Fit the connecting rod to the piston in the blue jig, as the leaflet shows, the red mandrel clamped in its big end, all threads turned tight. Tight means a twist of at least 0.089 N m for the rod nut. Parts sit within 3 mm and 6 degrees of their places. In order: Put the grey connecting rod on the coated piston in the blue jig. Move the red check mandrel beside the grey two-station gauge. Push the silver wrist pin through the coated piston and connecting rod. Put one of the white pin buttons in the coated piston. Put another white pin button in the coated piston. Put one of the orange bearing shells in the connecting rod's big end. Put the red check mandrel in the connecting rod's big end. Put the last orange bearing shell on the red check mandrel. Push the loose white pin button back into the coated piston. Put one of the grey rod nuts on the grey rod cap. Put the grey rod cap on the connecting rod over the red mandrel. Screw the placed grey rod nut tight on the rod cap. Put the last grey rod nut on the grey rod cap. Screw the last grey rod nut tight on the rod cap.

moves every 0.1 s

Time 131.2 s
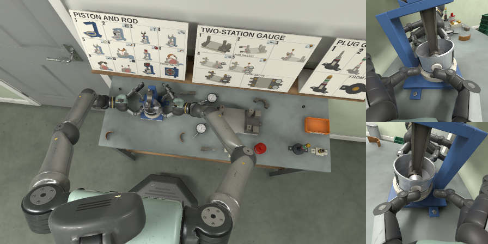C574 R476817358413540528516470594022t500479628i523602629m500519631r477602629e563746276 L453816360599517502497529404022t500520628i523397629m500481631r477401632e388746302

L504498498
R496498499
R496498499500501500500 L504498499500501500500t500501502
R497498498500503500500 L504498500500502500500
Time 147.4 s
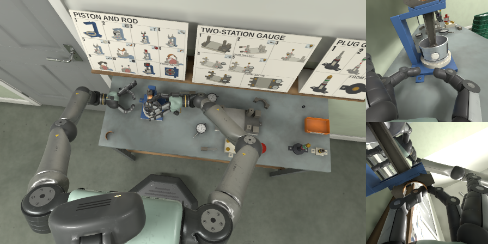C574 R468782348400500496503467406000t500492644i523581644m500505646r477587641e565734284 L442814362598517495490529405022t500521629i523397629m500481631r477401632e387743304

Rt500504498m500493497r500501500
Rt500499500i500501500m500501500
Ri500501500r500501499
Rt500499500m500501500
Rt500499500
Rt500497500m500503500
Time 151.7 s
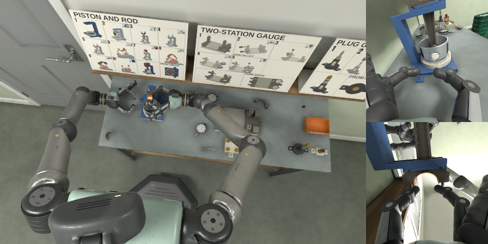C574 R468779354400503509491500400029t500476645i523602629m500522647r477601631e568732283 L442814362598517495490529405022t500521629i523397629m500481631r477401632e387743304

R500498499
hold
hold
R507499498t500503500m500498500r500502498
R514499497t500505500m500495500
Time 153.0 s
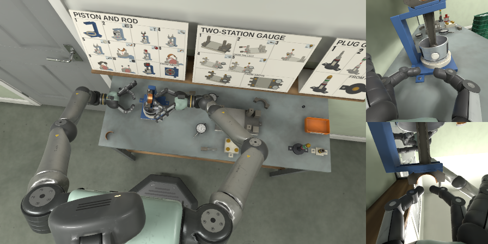C574 R474783353400503509491499400013t500484644i523602629m500514646r477599633e570733281 L442814362598517495490529405022t500521629i523397629m500481631r477401632e387743304

R499507499r500504496
Rm500501500r500504496
R498499499
R496498499i500502498
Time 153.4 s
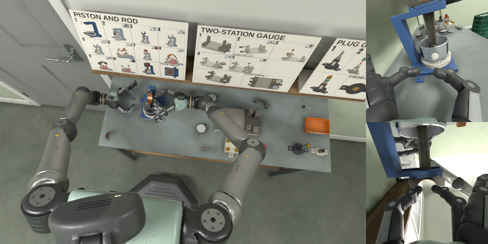C574 R474785353400503509491499400017t500482645i523599633m500517647r477598633e568734282 L442814362598517495490529405022t500521629i523397629m500481631r477401632e387743304

R494498499r500504496
R494499500i500502498
R495499500i500505496
R495499499
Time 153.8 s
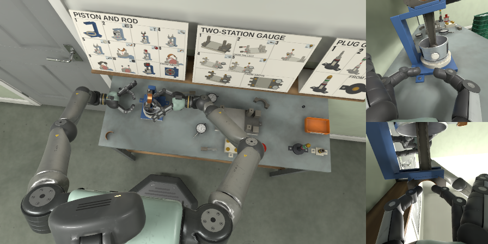C574 R471785353400503509491500400017t500482645i523597634m500517647r477598633e567735282 L442814362598517495490529405022t500521629i523397629m500481631r477401632e387743304

Rr500504496
R500499499
R505499499
R510499498
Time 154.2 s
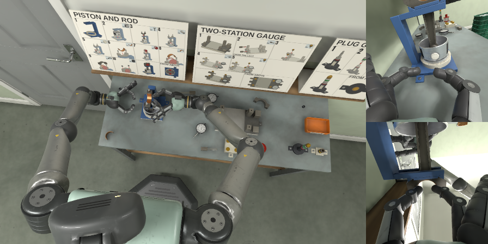C574 R471785353400503509491500400017t500482645i523601630m500517647r477597634e567735282 L442814362598517495490529405022t500521629i523397629m500481631r477401632e387743304

R516495497
R520491497r500504496
R518490497
R513492497
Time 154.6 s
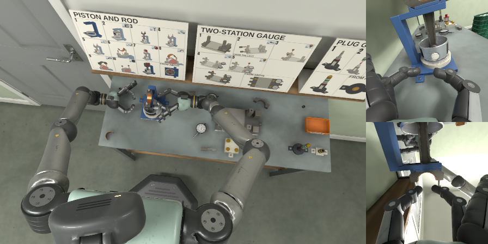C574 R479783353400503509491499400017t500482645i523602630m500517647r477597634e572732280 L442814362598517495490529405022t500521629i523397629m500481631r477401632e387743304

R507495498
Rr500504497
hold
hold
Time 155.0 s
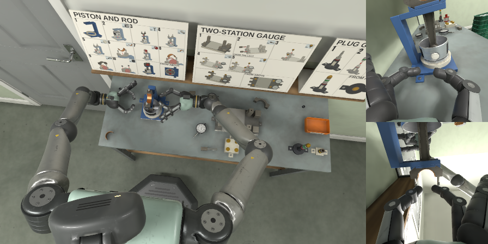C574 R480782352400503509491499400017t500482645i523602630m500517647r477598633e574731279 L442814362598517495490529405022t500521629i523397629m500481631r477401632e387743304

Rr500504496
hold
R500499498t500498500m500501500r500504497
R503499492t500495500m500505500
R508500484t500492500m500508500e510495495
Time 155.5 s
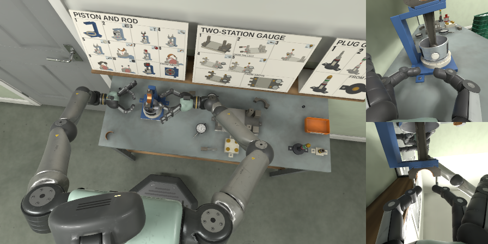C574 R481782351400503509491499400022t500479645i523602630m500519647r477602630e575731279 L442814362598517495490529405022t500521629i523397629m500481631r477401632e387743304

R514501472500500499500t500489500m500511500
R519502461499500499500
R524503452498501498500
R528503450498501497500
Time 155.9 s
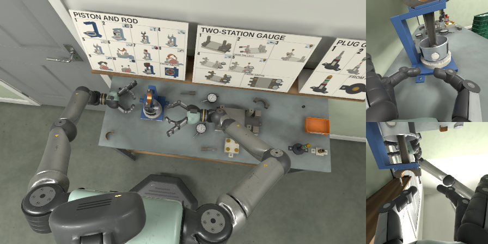C574 R488783336401505510490498401040t500471645i523602630m500528647r477603629e586726270 L442814362598517495490529405022t500521629i523397629m500481631r477401632e386743304

R536504454496501493500
R543505460493502489500
R550505471490504484500
R554505481488505480500
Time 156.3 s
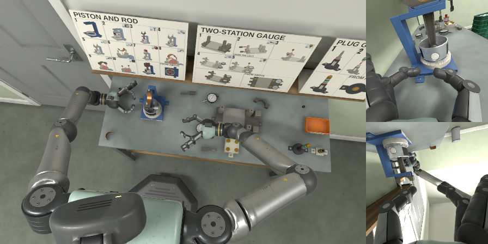C574 R510786318404526514483489402042t500470645i523602630m500529647r477603629e600713255 L442814362598517495490529405022t500521629i523397629m500481631r477401632e386743304

R557505487487506478500
R558505490487507477500e513466475
R557505491487509477500
R557505491488510477500
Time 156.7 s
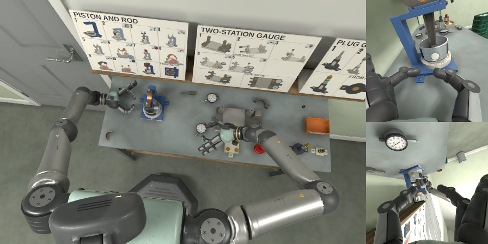C574 R535789313421558517465479409042t500470645i523602630m500529647r477603629e607699241 L442814362598517495490529405022t500521629i523397629m500481631r477401632e387742304

R557506490489511477500
R557505491489512477500
R557505491489513477500
R556506492491514477500
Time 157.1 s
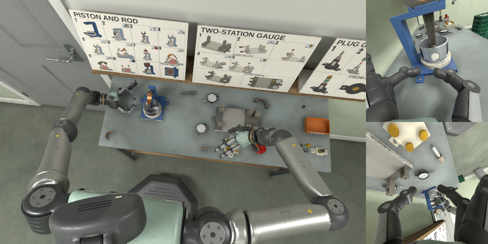C574 R561793308448583518442481421042t500470645i523602630m500529647r477603629e609695230 L442814362598517495490529405022t500521629i523397629m500481631r477401632e387743304

R556506492492514477500
R557506491493514477500
R557506488495513480500
R556506485496510484500
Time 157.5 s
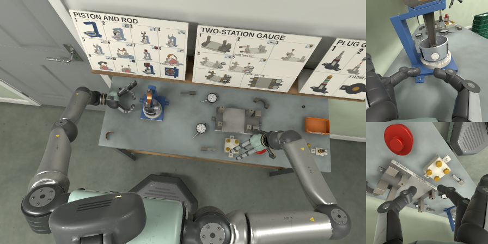C574 R586796303478596517424495435042t500470645i523602630m500529647r477603629e610694225 L442814362598517495490529405022t500521629i523397629m500481631r477401632e387743304

R551505483498507490500
R544505483499504494500
R531503486499502497500
R520502491500501498500
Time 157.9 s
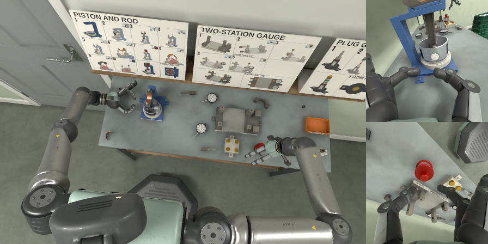C574 R603798297486598516421499439042t500470645i523602630m500529647r477603629e610695218 L442814362598518495490529405022t500521629i523397629m500481631r477401632e387743304

R509500496
R502499498
hold
hold
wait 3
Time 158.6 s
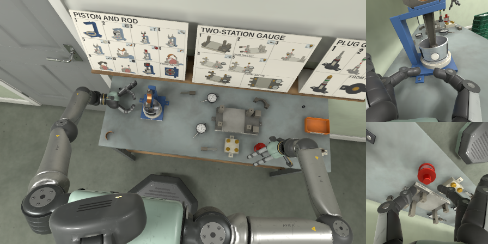C574 R604799296487598517421500439042t500470645i523602630m500529647r477603629e610695217 L442814362598517495490529405022t500521629i523397629m500481631r477401632e387743304

R498498500
hold
hold
hold
R500499499500495501500
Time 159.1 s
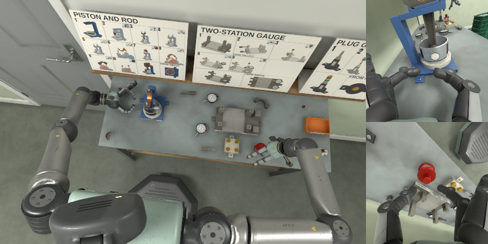C574 R604798296487598517421500439042t500470645i523602630m500529647r477603629e610695217 L442814362598517495490529405022t500521629i523397629m500481631r477401632e387743304

R501500500500489502500
R503500501501482504500
R505500501502476505500
R505501501502474506500
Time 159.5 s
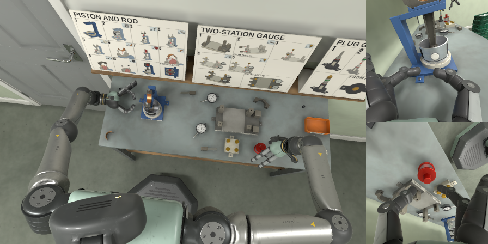C574 R605799297479597514435497424042t500470645i523602630m500529647r477603629e610695221 L442814362598517495490529405022t500521629i523397629m500481631r477401632e387743304

R505501500503473507500
R505500501505473507500
R505500501505476507500
R503500500505481505500
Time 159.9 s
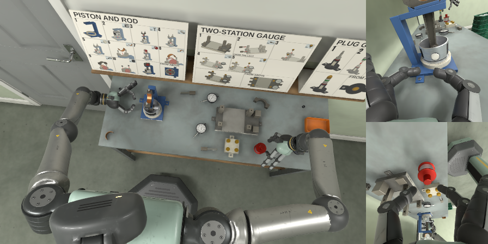C574 R608800297462592507474497403042t500470645i523602630m500529647r477603629e609695231 L442814362598518495490529405022t500521629i523397629m500481631r477401632e387743304

R501500500504486504500
hold
hold
R499499498500500500500
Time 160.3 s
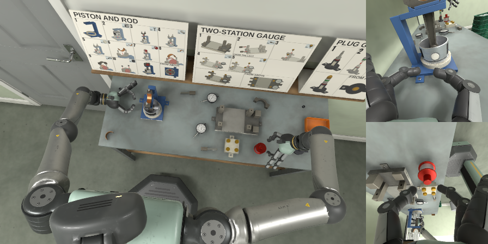C574 R608800297458591505487500401042t500470645i523602630m500529647r477603629e609696235 L442814362598518495490529405022t500521629i523397629m500481631r477401632e387743304

hold
hold
R499499500
hold
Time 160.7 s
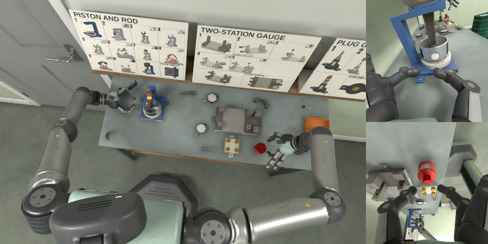C574 R609800297458590505487500401042t500470645i523602630m500529647r477603629e609696235 L442814362598517495490529405022t500521629i523397629m500481631r477401632e387743304

R496503499
R493509499
R492513499
R492513500
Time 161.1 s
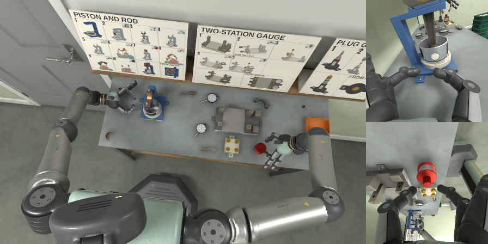C574 R607804297458590505487500401042t500470645i523602630m500529647r477603629e608697236 L442814362598517495490529405022t500521629i523397629m500481631r477401632e387743304

R492513500
R492512500
R493510500
R494508499
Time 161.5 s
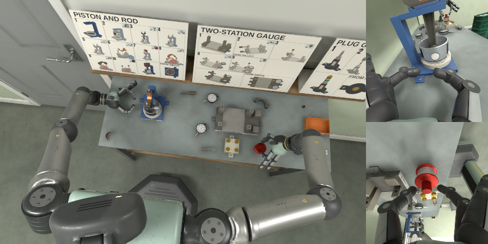C574 R604810298458590505487500401042t500470645i523602630m500529647r477603629e608699237 L442814362598518495490529405022t500521629i523397629m500481631r477401632e387743304

R496505499
hold
hold
hold
R499498499500499499500t500504500m500496500
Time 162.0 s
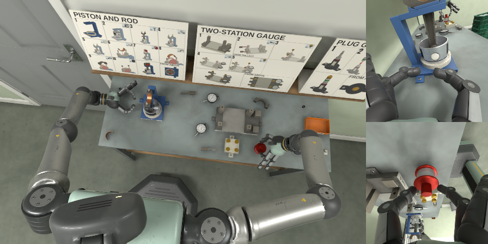C574 R603811298458591505487500401042t500470645i523602630m500529647r477603629e608699238 L442814362598517495490529405022t500521629i523397629m500481631r477401632e387743304

R499497500t500507500m500492500
Rt500510500m500489500
Rt500512500m500499500
Rt500512500
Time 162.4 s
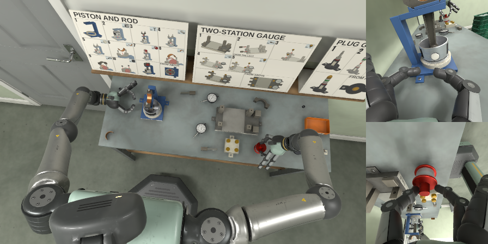C574 R603811298458591505488500401030t500477645i523602630m500524648r477603629e608699238 L442814362598517495490529405022t500521629i523397629m500481631r477401632e387743304

Rt500509497i500499500m500483494r500497503
Rt500516492i500497503m500466485r500494505
Rt500513493i500495504m500467487r500494505
Rt500516493i500495504m500473489r500494505
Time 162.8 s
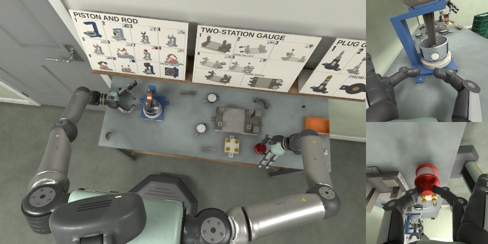C574 R603811298458591505488500401016t500483644i523598633m500516645r477600632e608699238 L442814362598517495490529405022t500521629i523397629m500481631r477401632e387743304

Rt500518492i500495504r500494505
Ri500494505m500474488r500494505
Rt500519492m500473487r500493505
Rt500520491m500471486r500496503
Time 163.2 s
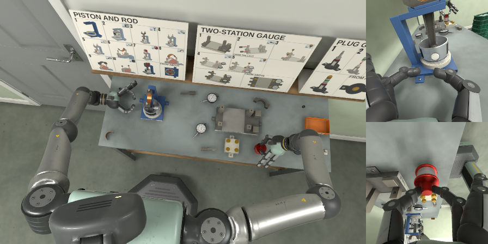C574 R603811298458591505488500401015t500482644i523592638m500515645r477592638e608699238 L442814362598517495490529405022t500521629i523397629m500481631r477401632e387743304

Ri500498501m500470485
Ri500498501r500498501
R499498499i500497502r500498501
R499494499i500495503
R500487499t500518492m500474487r500497502
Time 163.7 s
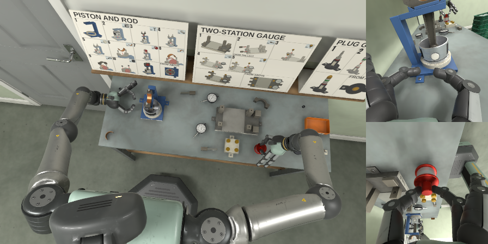C574 R603810298458591505488499401015t500483644i523589640m500515645r477588640e608699237 L442814362598517495490529405022t500521629i523397629m500481631r477401632e387743304

R501479499t500519491i500497501m500472486r500496502
R503473498i500498501
R504476498t500522490i500498501m500468483
R502482499t500524488i500496502m500465480r500497501
